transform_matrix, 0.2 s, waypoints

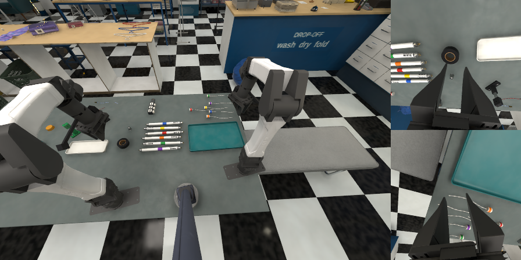R 323 -374 925, 1 12 -99, -41 91 10, 36. L 300 329 961, 6 -12 -99, 48 88 -7, 31. Camera -90 -17 1454, 56 -13 -82, -23 -97 0
right matrix: -0.914 -0.405 0.008 0.323 -0.402 0.908 0.115 -0.374 -0.054 0.102 -0.993 0.925; gripper: 0.036
left matrix: -0.877 0.477 0.064 0.300 0.468 0.876 -0.116 0.329 -0.111 -0.072 -0.991 0.961; gripper: 0.031

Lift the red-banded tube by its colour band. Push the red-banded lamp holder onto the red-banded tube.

right matrix: -0.867 -0.499 0.024 0.341 -0.490 0.859 0.146 -0.351 -0.093 0.114 -0.989 0.923
left matrix: -0.805 0.590 0.070 0.306 0.576 0.803 -0.153 0.299 -0.146 -0.083 -0.986 0.958
